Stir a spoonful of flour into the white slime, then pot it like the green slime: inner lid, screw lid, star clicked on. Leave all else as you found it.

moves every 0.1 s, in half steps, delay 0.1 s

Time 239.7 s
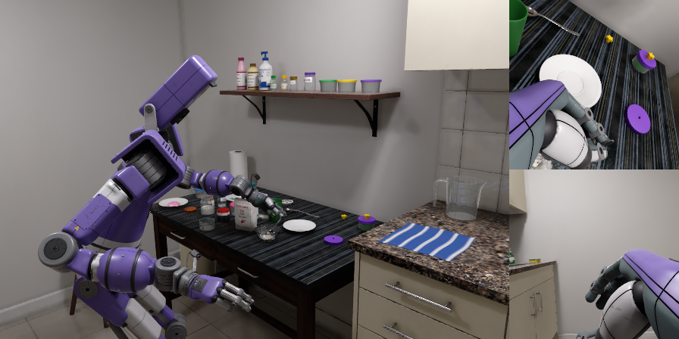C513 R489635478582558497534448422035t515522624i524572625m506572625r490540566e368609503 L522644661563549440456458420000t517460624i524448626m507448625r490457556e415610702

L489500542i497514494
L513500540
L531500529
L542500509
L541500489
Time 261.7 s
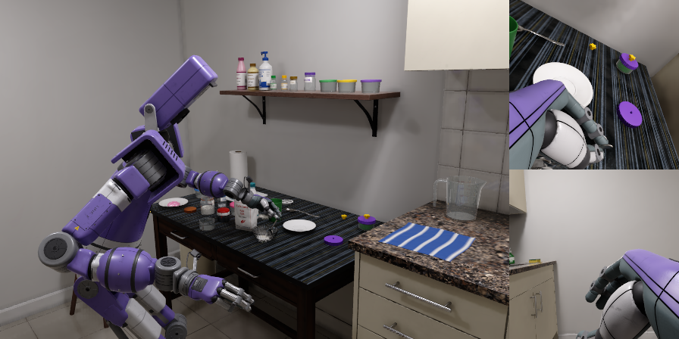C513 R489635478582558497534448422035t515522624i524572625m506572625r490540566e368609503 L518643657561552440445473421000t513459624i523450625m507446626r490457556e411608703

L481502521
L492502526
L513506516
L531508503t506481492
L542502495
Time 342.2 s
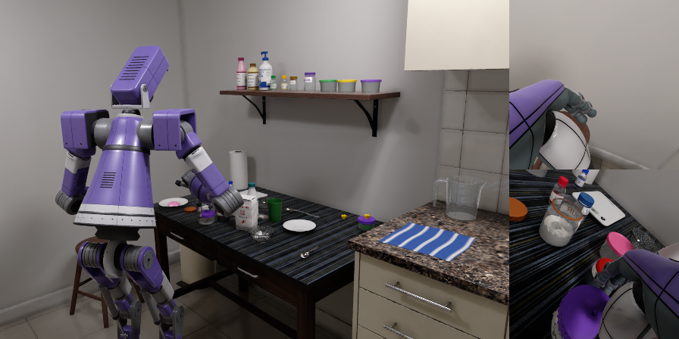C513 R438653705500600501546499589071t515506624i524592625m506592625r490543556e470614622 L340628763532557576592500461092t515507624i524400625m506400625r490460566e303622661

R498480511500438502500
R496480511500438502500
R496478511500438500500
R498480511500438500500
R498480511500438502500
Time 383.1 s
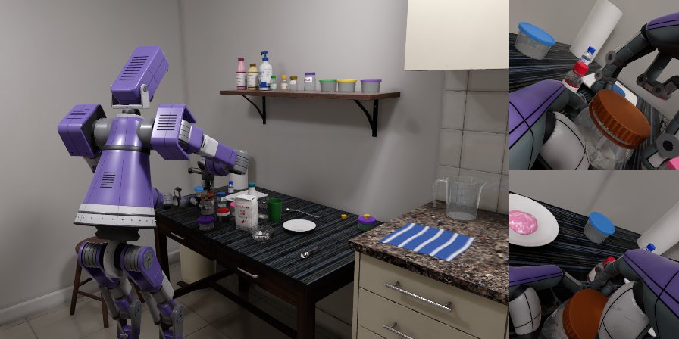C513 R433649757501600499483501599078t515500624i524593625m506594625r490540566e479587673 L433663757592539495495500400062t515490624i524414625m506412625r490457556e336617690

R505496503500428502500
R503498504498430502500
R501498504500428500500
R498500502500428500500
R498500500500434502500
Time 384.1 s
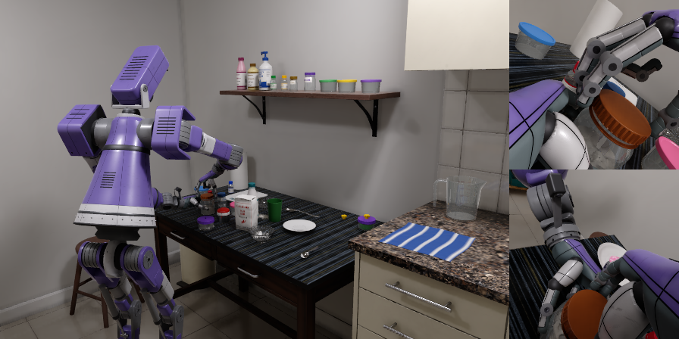C513 R433649758500600500405500530078t515500624i524593625m506594625r490540566e470582684 L433663757592539495495500400062t515490624i524414625m506412625r490457556e336617690

Rt500506500i500494500m500495500
hold
Rt499505500i500494500m500495500
Rt499505500i500494500m500495500
Rt500505500i500494500m500495500
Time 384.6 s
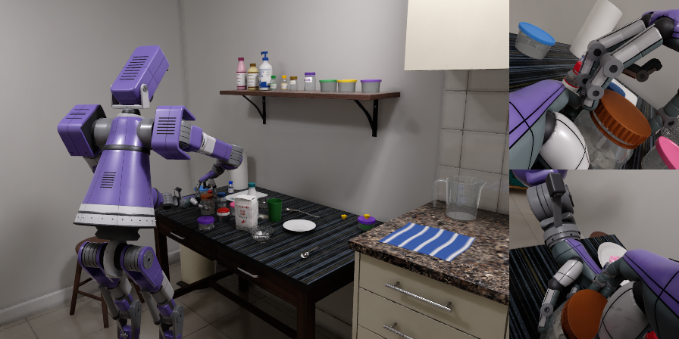C513 R433649758500600500405500530065t515506624i524586625m506588625r490540566e470582685 L433663757592539495495500400062t515490624i524414625m506412625r490457556e336617690

Rt500505500i500499500m500495500
Rt500499500m500495500
Rt500506500i499496500m500497499
Rt501521498i499489499m500491498r500500498
R500500500t502536493i498483498m500485496r500500497
Rt503539492i498481498m500483496r500500497
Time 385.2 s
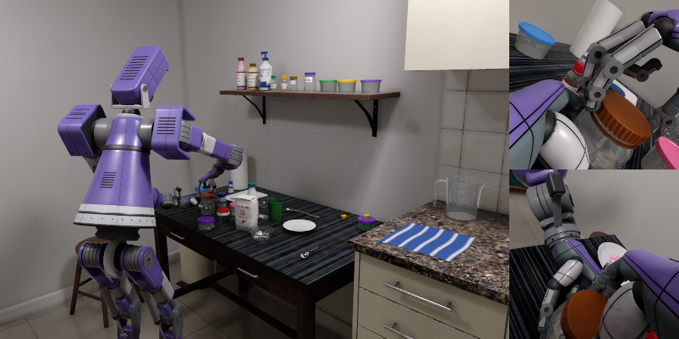C513 R433649758500600500405500530059t515509624i524583625m506583625r490540564e470582684 L433663757592539495495500400062t515490624i524414625m506412625r490457556e336617690

R500500500500502500500t504539491i498479497m500481496r500500497
R500500500500520500500i498478497r500500497
R500500500500542500500
R502500500500560500500r500500497e543488468
R502500500502570500500
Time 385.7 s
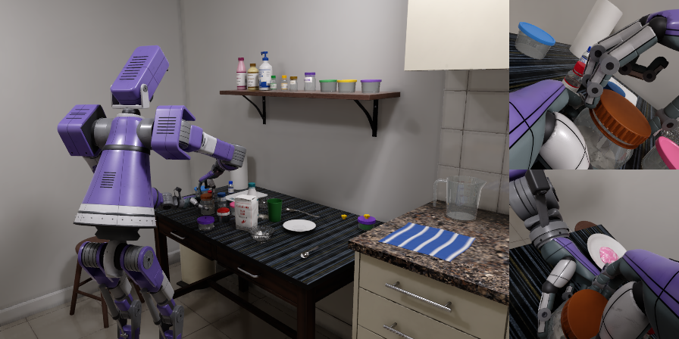C513 R433649758500600499413501550058t514510624i524583625m506583625r490540560e474582682 L433663757592539495495500400062t515490624i524414625m506412625r490457556e336617690

R500500500502572500500e532490472
R500500500500570500500r500501498
R498500500500570502500
R500502500500574502500
R500500500500586500500r500501499
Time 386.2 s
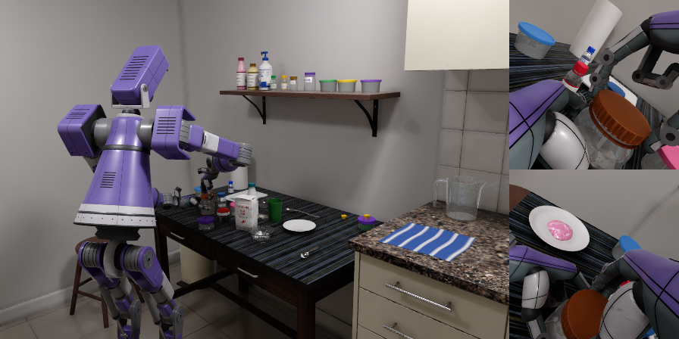C513 R433649758500600500461500592058t514510624i524583625m506583625r490541557e481580675 L433663757592539495495500400062t515490624i524414625m506412625r490457556e336617690

R500500502500590500500
R500500502502576500500
R500500502500560500500
R500500502500546498500
R500500500500538498500
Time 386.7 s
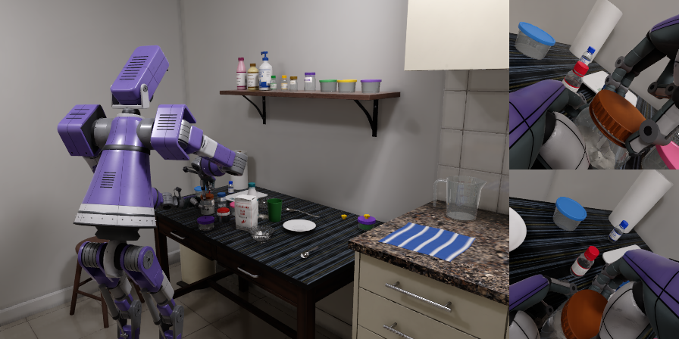C513 R433649758499600500528500596058t514510624i524583625m506583625r490542556e475589675 L433663757592539495495500400062t515490624i524414625m506412625r490457556e336617690

R500500500500538500500e476508516
R500500500500538500500
R500500502500536498500
R500500502500536498500t507539491r499501500
R500500500500536500500
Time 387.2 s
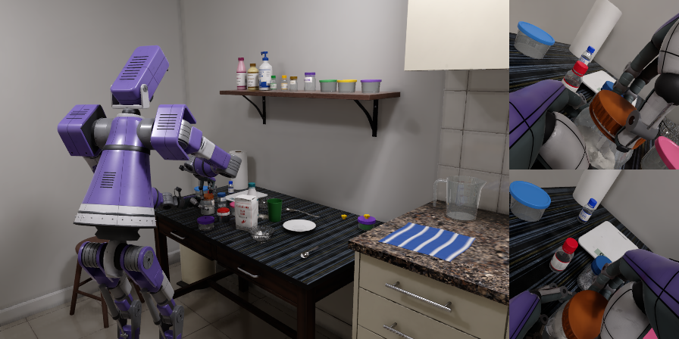C513 R433649758500600500558500581058t511510624i525582625m506583625r490542556e468592679 L433663757592539495494500400062t515490624i524414626m506412625r490457556e336617690

R500500500500536500500t511540491i497480497m499481495
R502500500500538498500
R502500500500536498500 Lt505457488i498525496
R502500500500526500500t514540490
R502500500500518500500
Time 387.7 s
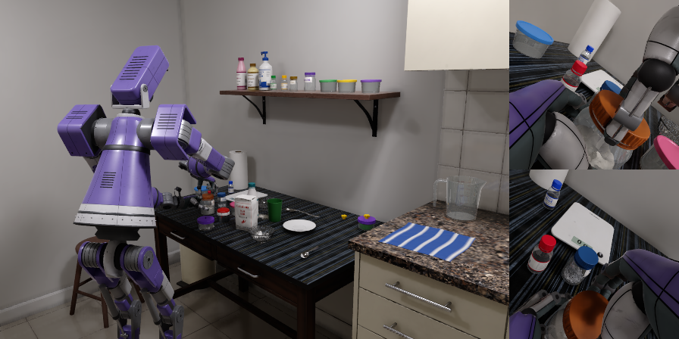C513 R433649758500600500580500559057t509510624i525582625m507583625r489543556e460595683 L433663757592539494493500400061t514490624i524415625m507412625r490457556e336617691

R502500500500516500500
R500500500500498500500t516540490 L500500500500500500500t507457489
R500500500500494500500
Rt516541490
hold
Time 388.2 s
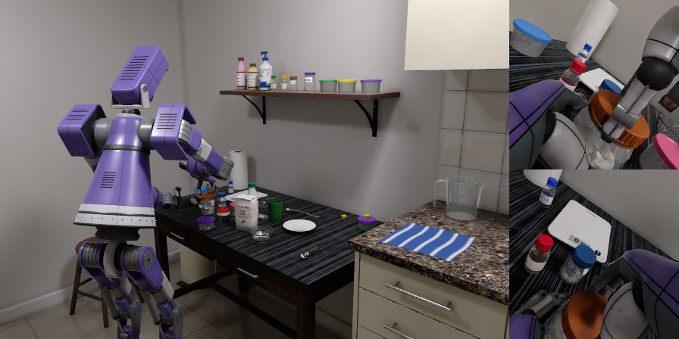C513 R433649758499600500581500558058t512509624i525582625m507583625r489543556e459595683 L433663757592539492491500400061t515490624i524415625m507412625r490457556e336616692

hold
R500500500500502500500t513535493i497483498m498484497 Lt505463491i498521497m499520496
R500500500500500500500t505515499i499493499m499493499 Lt502484499i499509500m500509499
Rt499500500i500501500m501500500 L500498500t500501500i500499500m500499500
Rt499499500m501501500 Lt500501500
R500498500t500499500i500502500m500502500 Lt500501500i500498500m500498500
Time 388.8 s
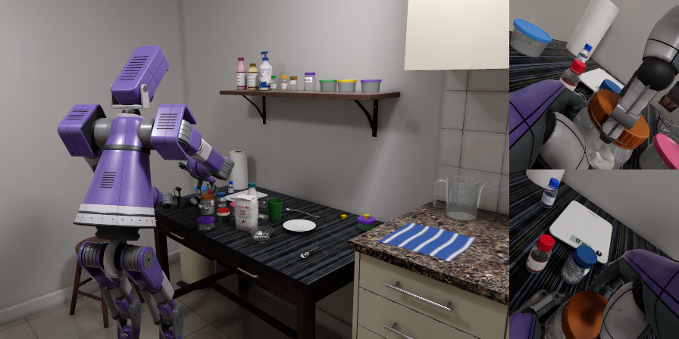C513 R433649757499600500581500559060t512508624i525582625m506583625r489543556e460595683 L433663757592539492492500400063t514491624i524414626m507412625r490457556e336616692

R500494500t501499500i500502500m500503500 L500498500t500501500i500498500m500498500
R500476500t501497500i500504500m500504500 Lt501503500i500496500m500496500
R504456499t502492500i499509500m500509500r500498504 L500498500t501511500i500490500m500491500r500502505
R525440502t502493500i499509500m500509500r501497506 Lt501514500i500486500m500486500r500503507
R552438505t502496500i499505500m500505500r501497507 L496498501t500513500i499491500m500488500r500503507
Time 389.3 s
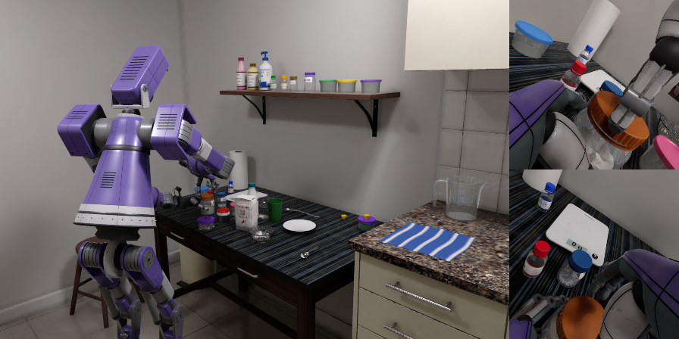C513 R433644758499600500581500558070t512503624i525588626m507589625r489542557e461594683 L433663757592539493493500400075t515497624i524408626m507406626r490457557e336616691

R577446509t502500500m500501500r500499506e549464489 L478494502i499495500r500501505
R593458510t501501500r500500504e554464483 L456488504t500502500i499500500m499499500r500500503
R601464511e553468479 L434480505m499502500
R601468509 L422476505m500503500r500500501
R605472506500498500500 L416472506500496500500
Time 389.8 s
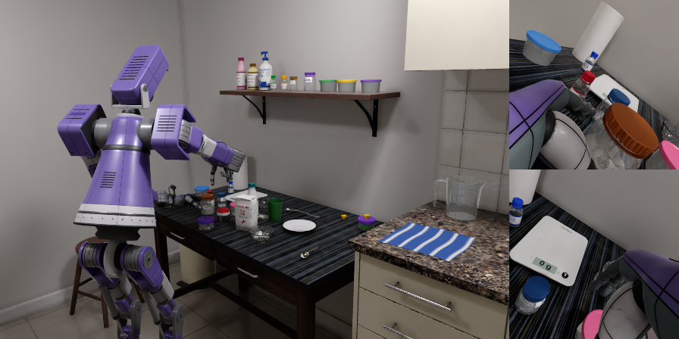C513 R454630760499600500581501558079t515500624i524593626m507594625r490540565e473585680 L425660758592539494493500400096t515509624i523397625m506395626r490460565e326616692

R604482504500496500500 L418468506498488500500
R612490501500494500500 L410466506496474503500
R607498498502492500500e537478467 L407462504497460507500
R609504497502492498500 L401460503495452509500e444510433
R607504496500492498500 L403460505495452507500e455508441
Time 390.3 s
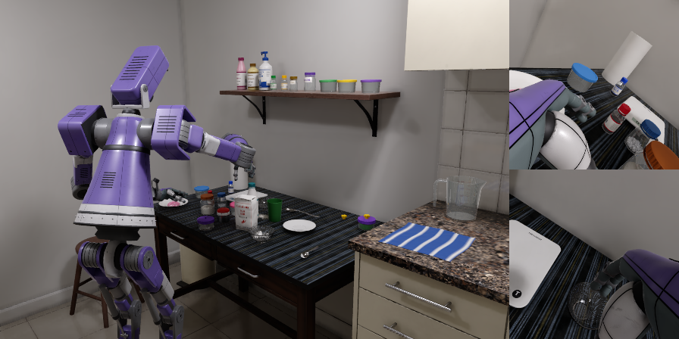C513 R484626761499600500579501562079t515500624i524593626m507594625r490540566e484579671 L400651760590542511513498401096t515509624i523397625m507397626r490460566e304614685

R608508493500492500500 L403460505497452507500e466508445
R606508490502494500500 L403460505497450507500e475506451
R604510478502496500500 L406460506495450507500e483504460
R597514465500496500500 L408462506495452507500e491504471
R591520450 L406462508495450509500e496504478
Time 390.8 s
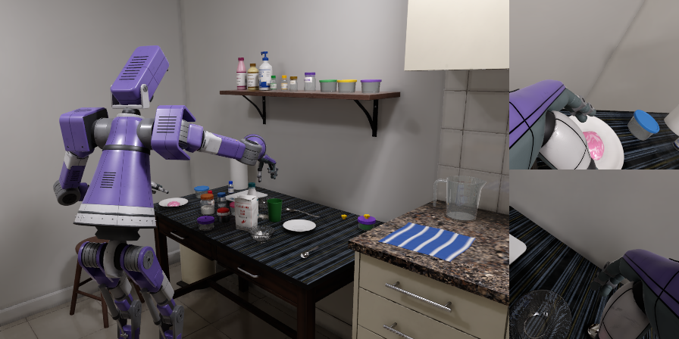C513 R513628757499600500574501567079t515500624i524593626m507594625r490540566e490576665 L373640762573549547555496417096t515509624i523398625m507397626r490460566e294615671

R587522438502498498500 L404460509495450509500e502504486
R582522435 L410462507497450507500e507506493
R570522437500500500500 L418466506497454507500e510506500
R555518452 L436474507497464507500
R537512467 L456482506497476505500
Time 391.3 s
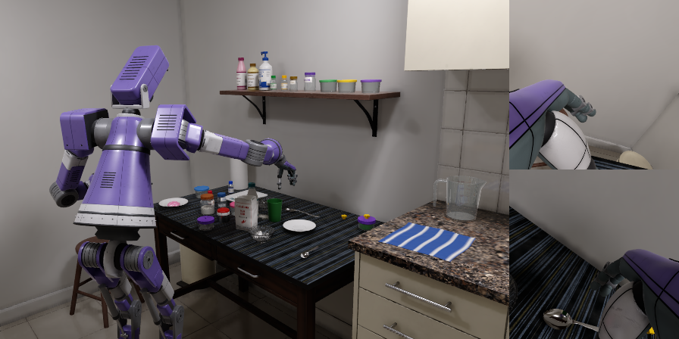C513 R536634742500600500573500568079t515500624i524593626m507594625r490540566e496574653 L347630765543556571586498449096t515509624i523398625m507397626r490460566e293616668

R518506485 L478492504498488502500
L492498503
R500500500
hold
hold
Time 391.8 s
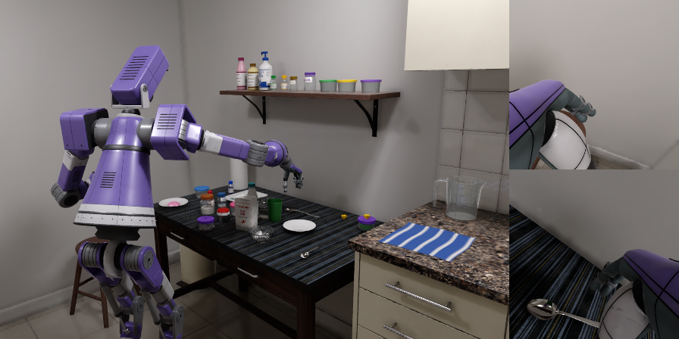C513 R541635737500600500573500568079t515500624i524593626m507594625r490540566e497574651 L340628766534557574591500459096t515509624i523398625m507397626r490460566e294616668

B500498500
B500494500
B500489500
B500484500
B500480500
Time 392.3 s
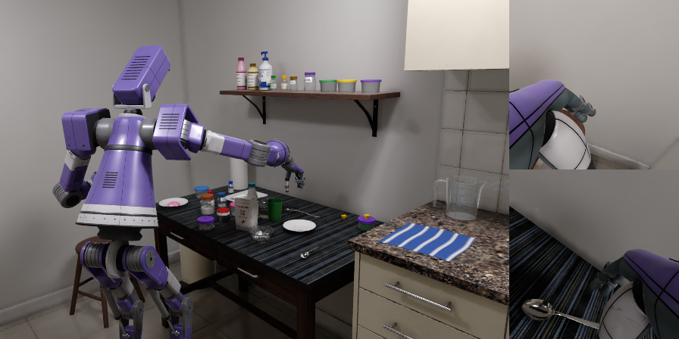C513 R544635737500600500573500568079t515500624i524593626m507594625r490540566e499574650 L343628765534557574591500458096t515509624i523398625m507397626r490460566e297616668

B500477500
B500473500
B500470500
B499468500
B499466500
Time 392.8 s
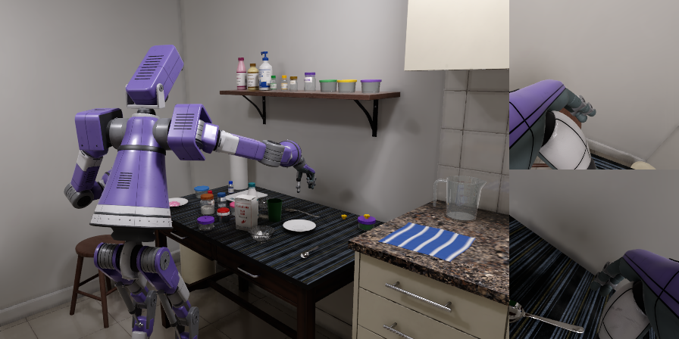C513 R558635733500600500573500568079t515500624i524593626m507594625r490540566e512574647 L358628762534557574591500458096t515509624i523398625m507397626r490460566e310616665

B500464500
B500463500
B500463501
B500463501
B500464500
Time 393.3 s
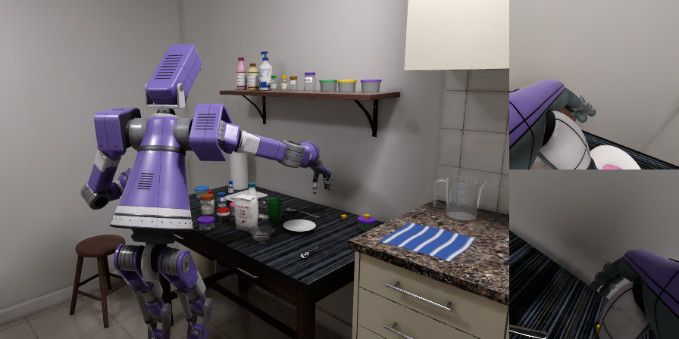C513 R577635729500600500573500568079t515500624i524593626m507594625r490540566e532574643 L377628757534557575591500459096t515509624i523398625m507397626r490460566e329616660

B500465500
B500467500
B499468500
B499471500
B500475500
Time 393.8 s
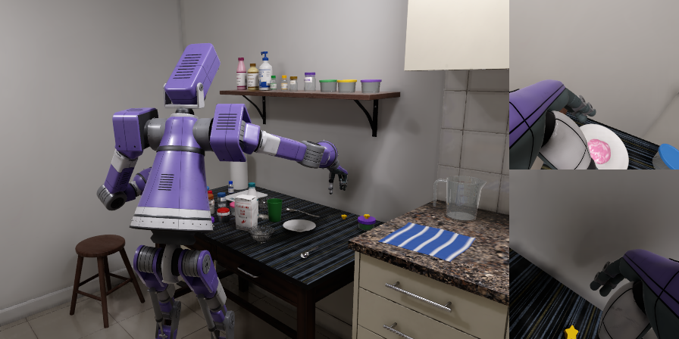C513 R595635725500600500573500568079t515500624i524593626m507594625r490540566e550574639 L395628753534557575591500459096t515509624i523398625m507397626r490460566e348616656

B500479500
B500482500
B500486500
B500492500
B500496500
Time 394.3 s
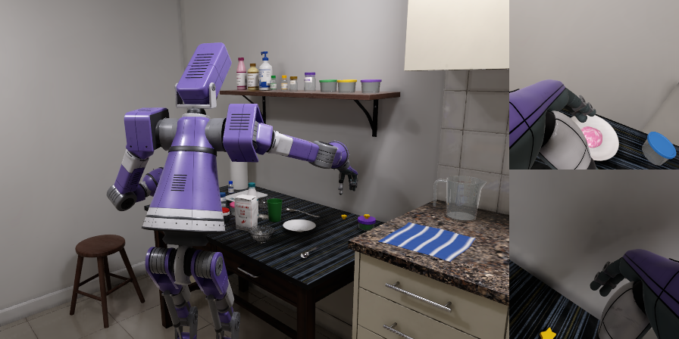C513 R606635722500600500573500568079t515500624i524593626m507594625r490540566e561574636 L405628751534557575591500459096t515509624i523398625m507397626r490460566e359616653

hold
hold
hold
hold
R500510500e498514500 L500508500e521522482
R500528498498500500500e498542498 L500526498498500500500e561562455
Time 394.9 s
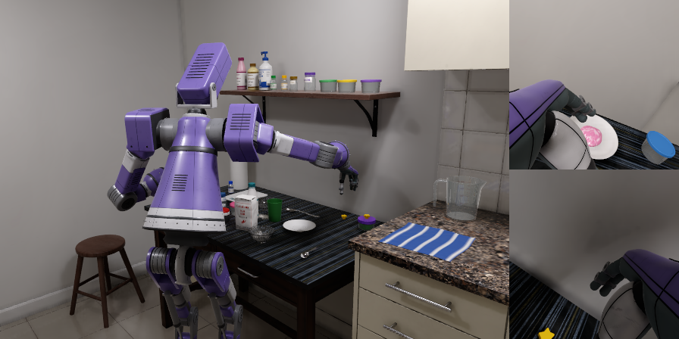C513 R606635722500600500573500568079t515500624i524593626m507594625r490540566e562574636 L405628751534557575591500459096t515509624i523398625m507397626r490460566e360616653

R497548496e498568498 L501546496e591590440
R500552498498500500500e497576496 L502550498e602590442
R502550500e496574499 L500550500e609578449
R500544500e498566498 L498546500e597566463
R500534502502500500500e497560496 L498536502e587554475
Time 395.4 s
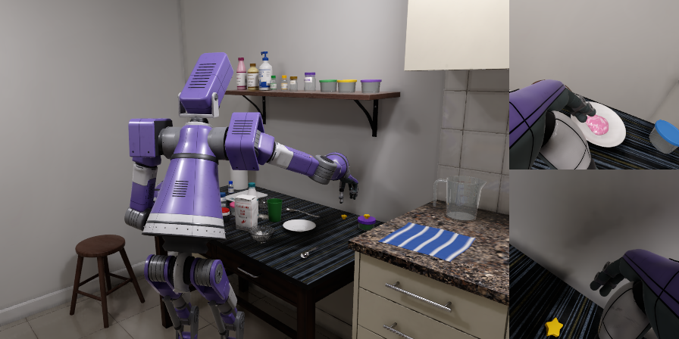C513 R605648722500600498573502568079t515500624i524593626m507594625r490540566e561591636 L405640750534559573591499458096t515509624i523398625m507397626r490460566e383637639

R500532502502500500500e496562499 L500532502e596548479
R501522504e496558501 L500522502502500500500e599542487
R503504504502500500500e496536501 L500504502e586520493
Re496516501 Le554502497
hold
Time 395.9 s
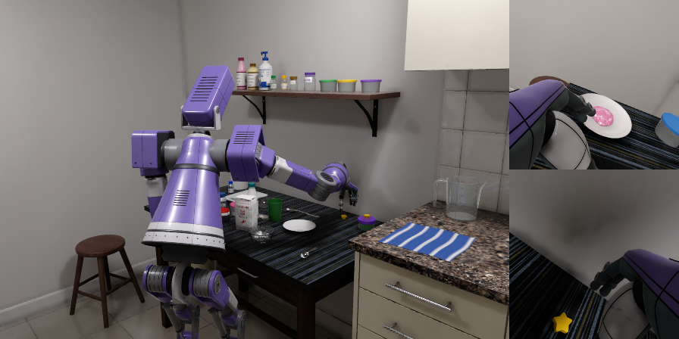C513 R606654722500600500573500568079t515500624i524593626m507594625r490540566e560606636 L405647750535558574591499458096t515509624i523398625m507397626r490460566e407648634

hold
L500502500
Rt500504500i500498500m500497500
R498506502500494500500t500509500i500492500m500492500
R497512505500486500500t500513500i500489500m500488500
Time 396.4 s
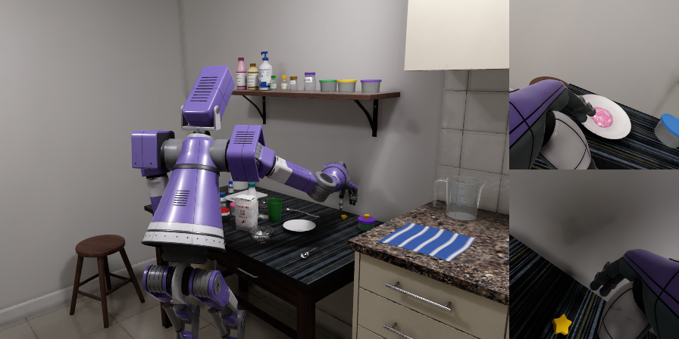C513 R606654723500600500573500568077t515501624i524593626m507593625r490540566e560606636 L405646750534558574591500458096t515509624i523398625m507397626r490460566e409648634

R495520505500476500500t500512500i500489500m500488500
R493526505500472500500t500501500i499500500m500499500
R493530505500470500500t501509500i499496500m499496499r500500499
R493530507500468500500t500501500i500497500m500497500r500500501
R493528507500472500500t500504500m500495500
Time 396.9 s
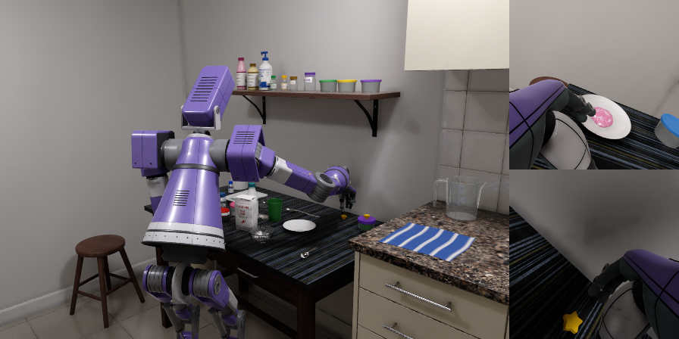C513 R604659724500600500557500582055t515513624i523583626m506582625r490540565e559607636 L405646751534558574591500458096t515509624i523398625m507397626r490460566e409648634

R495528505500480500500t500503500m500498500r500500501
R496530503500488500500t501518497i499492499m500492498r500501498
R498528502t500501500i500498500m500499500r500500499
R498518500i500499500
Rt499491501r500500501
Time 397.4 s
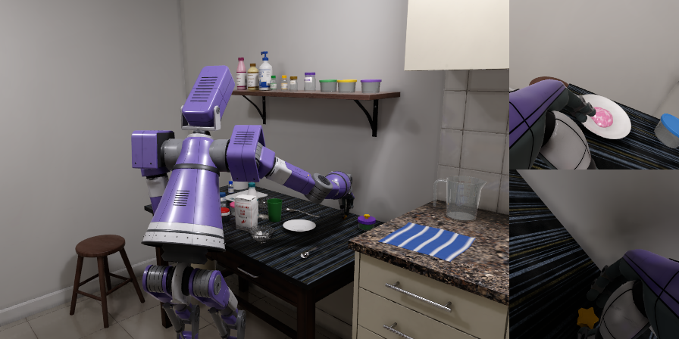C513 R603667725500600500542500591033t516526623i523574625m506574624r490541565e557609640 L405646751534558574591500458096t515509624i523398625m507397626r490460566e409648634

Rm500501500r500500501
hold
Rt500503500i500497500m500497500
Rt500505500i500495500m500495500
Rt500505500i500495500
Rt500504500i500495500m500495500
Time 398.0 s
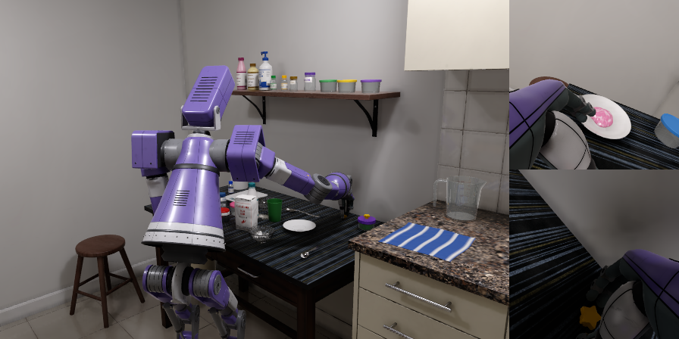C513 R603668725500600500543500590039t515520624i523574625m506574625r490540566e557609640 L405646751534558574591500458096t515509624i523398625m507397626r490460566e409648634

Rt500504500i500495500m500495500
Rt500504500i500495500m500495500
Rt500504500i500495500m500495500
Rt500504500i500495500m500495500
Rt500504500i500495500m500495500
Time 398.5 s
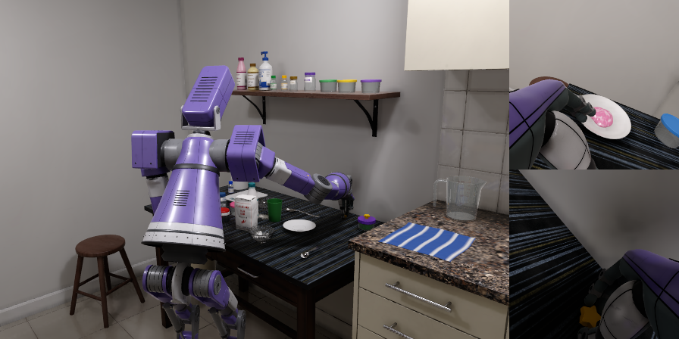C513 R603668725500600500543500590025t515526624i523566625m506566625r490540566e557609640 L405646751534558574591500458096t515509624i523398625m507397626r490460566e409648634

Rt500504500i500495500m500495500
Rt500499500i500499500m500495500
Rt500505499i500497499m500498499
Rt501514496i499494498m500496498r500500497
Rt502520494i499492497m499494497
